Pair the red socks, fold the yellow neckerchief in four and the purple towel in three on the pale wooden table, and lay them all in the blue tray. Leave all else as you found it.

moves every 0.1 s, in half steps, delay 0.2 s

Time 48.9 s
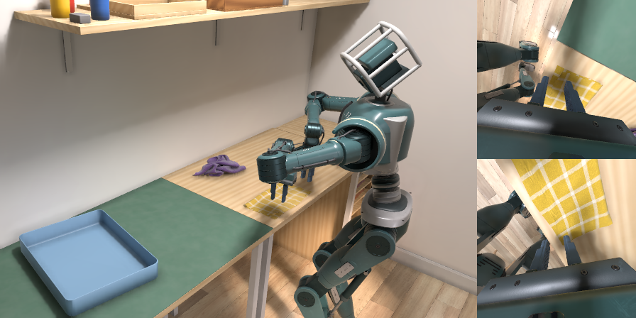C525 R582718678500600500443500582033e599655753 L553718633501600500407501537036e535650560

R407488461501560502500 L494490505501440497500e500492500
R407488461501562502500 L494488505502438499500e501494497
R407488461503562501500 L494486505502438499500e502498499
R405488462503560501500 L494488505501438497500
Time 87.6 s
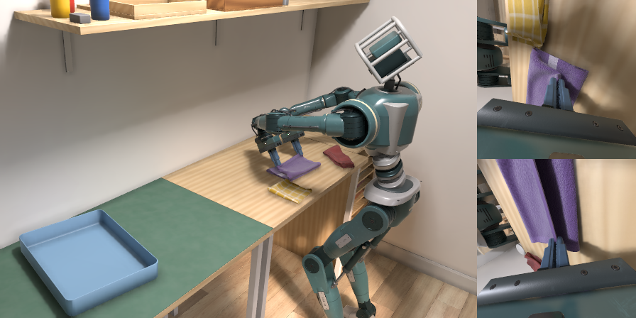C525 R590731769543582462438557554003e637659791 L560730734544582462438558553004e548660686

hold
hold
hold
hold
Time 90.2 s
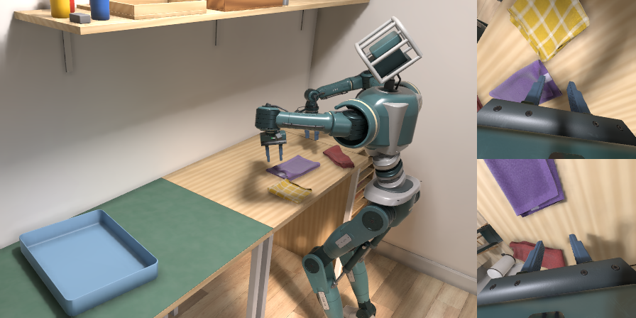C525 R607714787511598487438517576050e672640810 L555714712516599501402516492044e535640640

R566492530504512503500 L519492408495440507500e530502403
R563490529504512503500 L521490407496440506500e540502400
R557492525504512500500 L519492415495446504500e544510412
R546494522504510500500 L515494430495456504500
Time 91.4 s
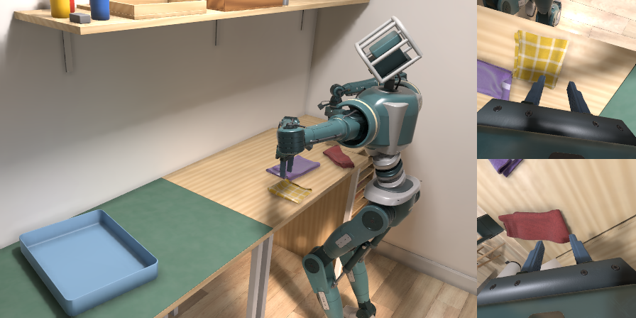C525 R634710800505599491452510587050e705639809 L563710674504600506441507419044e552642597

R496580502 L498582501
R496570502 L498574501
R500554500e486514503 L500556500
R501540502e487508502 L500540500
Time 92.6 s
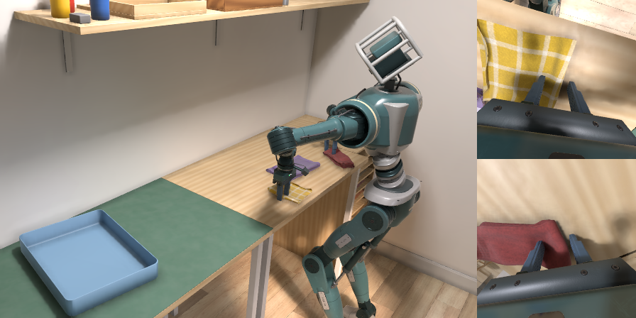C525 R634737800505599491452510587049e698647810 L563737674504600505441506419045e545647607

R512508483500502500490 L512508514
R510510484502502499490 L509508513
R508510489501500497490
R506510495499500498490 L503510501
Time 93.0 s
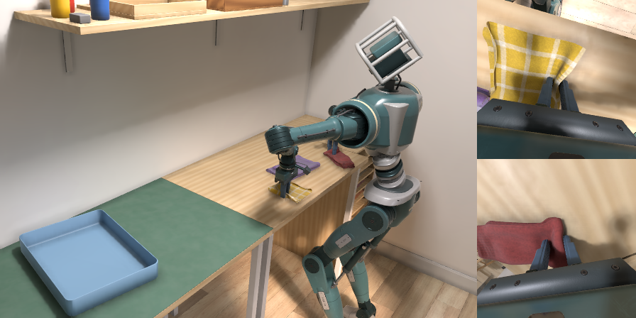C525 R635737796504599491452510587029e699647810 L565737677503600506441506419013e544648611

R504510498500500500490
R503506501500500500490 L502504499
R503486501506500504493 L505482502496500500500
R502460499514500506495 L507454505493500504500
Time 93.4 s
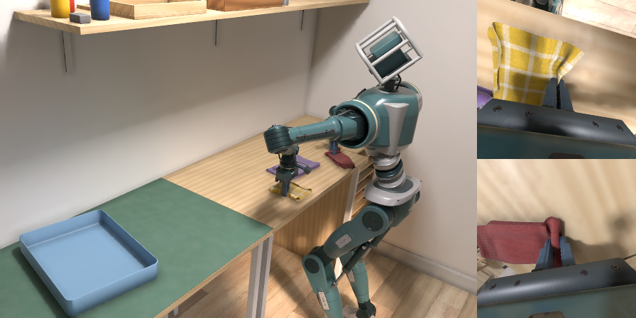C525 R636737795505599491452511587013e700647810 L566737678503600506441507419004e543648612

R505438496514500506500 L507432510492500506500
R506424490510500506500 L508422512
R507406483 L511406519496500502500
R506386477 L511390523e495454512
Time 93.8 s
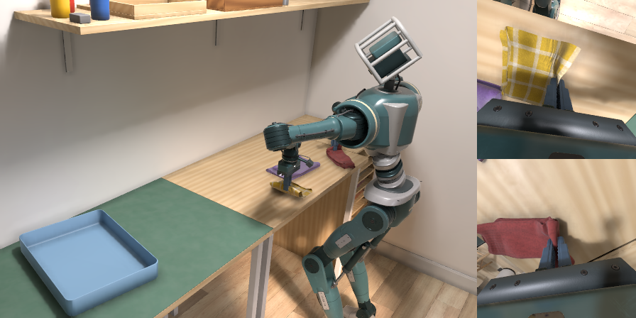C525 R637729794501600498452502588007e705645809 L567729679501600501441502419003e542646613

R496382482 L499392521e498454505
R480380492 L482398518e504460498
R465380497 L465406515501500497500e508468489
R455384504 L457414512
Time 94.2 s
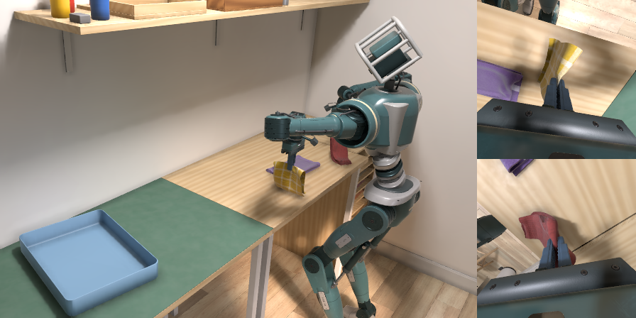C525 R638706791499600500452500588007e711639807 L568706684499600500441500419003e542637615

R453392508e451450504 L455422509
R457404508 L457432508
R467426505 L467448505
R478448504 L478464504
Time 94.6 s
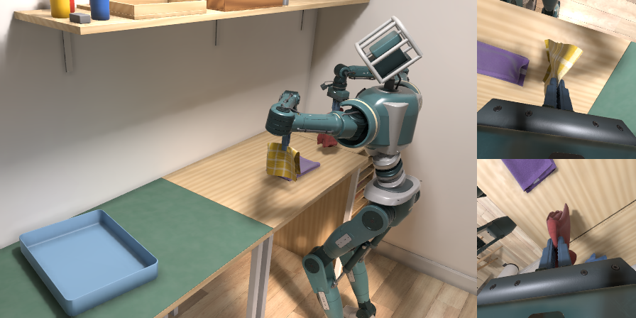C525 R629680791500600500452500588007e702629808 L559687686500600500441500419003e543631613

R490474503 L487482502
hold
R500500500
hold
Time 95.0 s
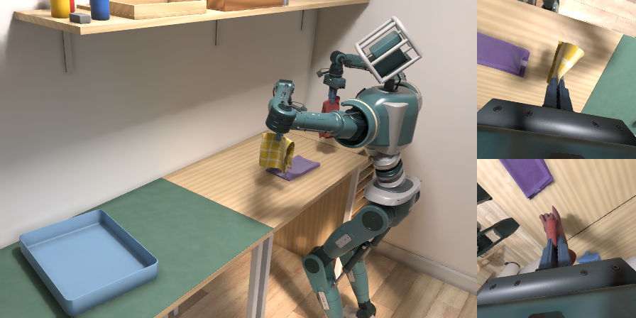C525 R623668792500600500452500588007e697624808 L554679687500600500441500419003e544629613

hold
hold
hold
hold
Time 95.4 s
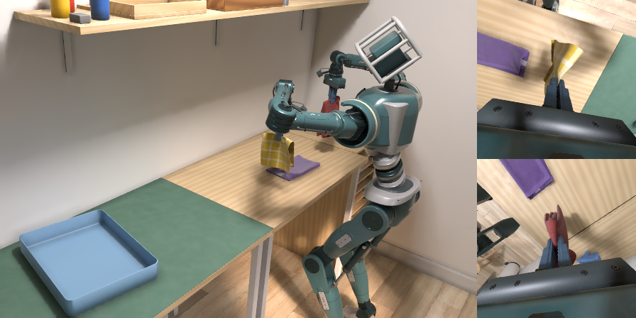C525 R623667792500600500452500588007e697623808 L554679687500600500441500419003e544629613

hold
hold
hold
hold
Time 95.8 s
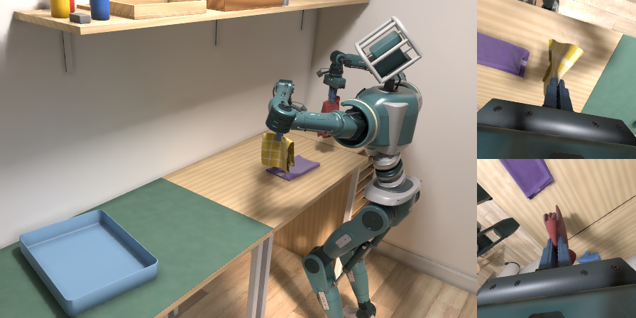C525 R623668792500600500452500588007e697623808 L554679687500600500441500419003e544629613

hold
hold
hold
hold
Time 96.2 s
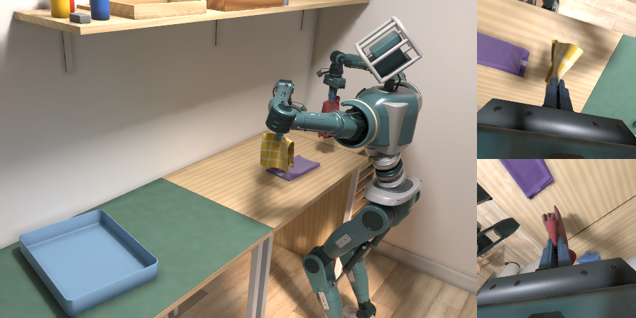C525 R623668792500600500452500588007e697624808 L554679687500600500441500419003e544629613

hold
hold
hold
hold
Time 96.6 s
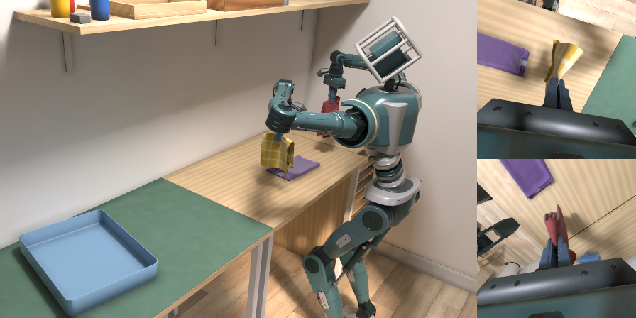C525 R623668792500600500452500588007e697624808 L554679687500600500441500419003e544629613

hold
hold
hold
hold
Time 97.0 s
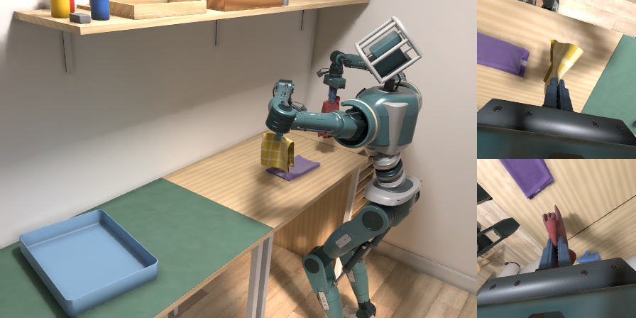C525 R623668792500600500452500588007e697624808 L554679687500600500441500419003e544629613

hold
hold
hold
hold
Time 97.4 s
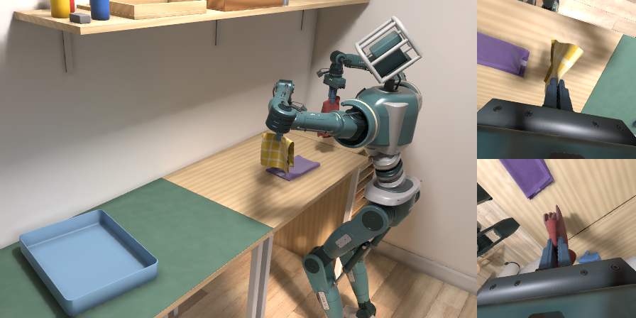C525 R623668792500600500452500588007e697624808 L554679687500600500441500419003e544629613

B499502500
B498505500
B497508500
B496510501
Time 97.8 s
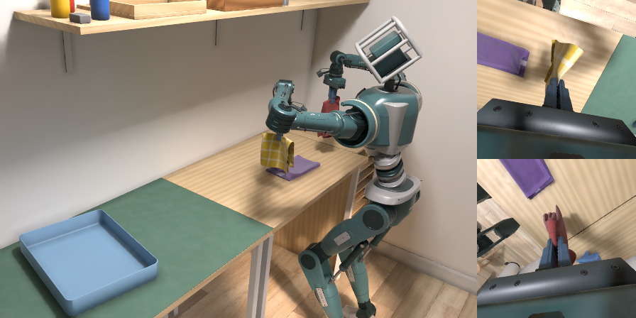C525 R623668792500600500452500588007e697624808 L554679687500600500441500419003e544629612

L500500500 B495513501
R500500500 B494516501
B493519501
B493521501
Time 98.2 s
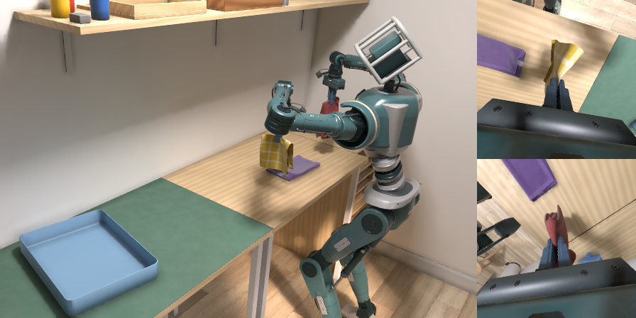C525 R622668787500600500452500588007e695624803 L552679682500600500441500419003e542629608

B492523501
B490525501
B489527501
B489530501
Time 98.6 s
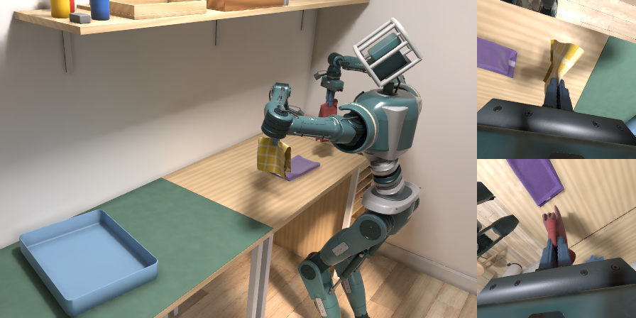C525 R618668778500600500452500587007e691624794 L549679673500600500442500419003e539629598

B489532501
B488534501
B487535502
B486535502
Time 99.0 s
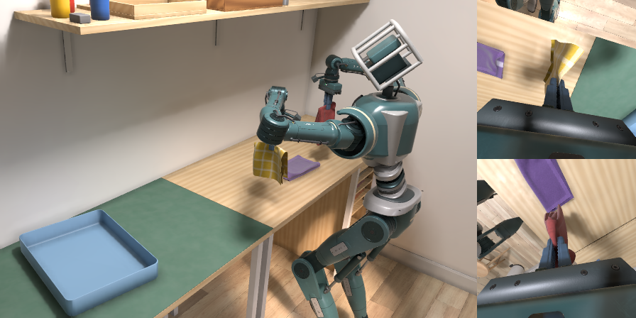C525 R613668765500600500451500587007e686624781 L544679659500600500442500419003e535629585

B486537502
B486537501
B486538501
B485538502
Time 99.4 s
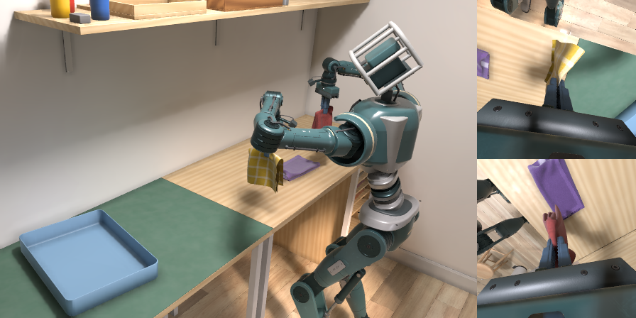C525 R607668748500600500451500587007e680624765 L539679643500600500442500418003e529629568

B485539502
B485539502
B486539501
B486538501
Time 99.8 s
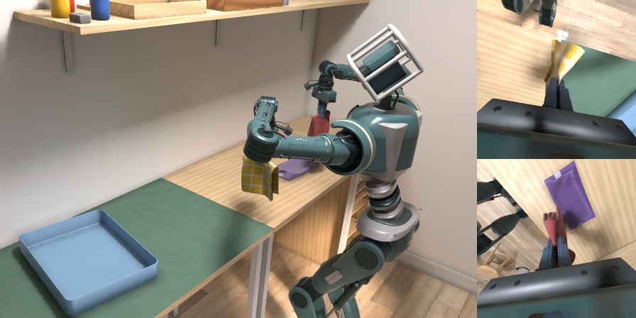C525 R600668731500600500450500587007e673624748 L533679625500600500443500418003e524629550

B486537502
B487535502
B487535502
B487534501
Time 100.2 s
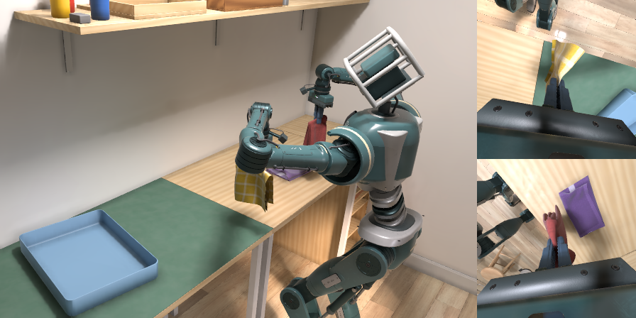C525 R594668713500600500450500587007e667624731 L527679607500600500443500418003e519629532

B488532501
B489531501
B489528502
B490526501
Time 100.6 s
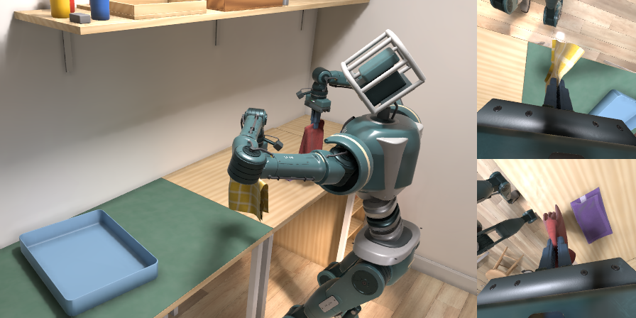C525 R588668698500600500450500586007e661624716 L522679591500600500444500417003e514629516

B491524501
B492522501
B493520501
B494517501
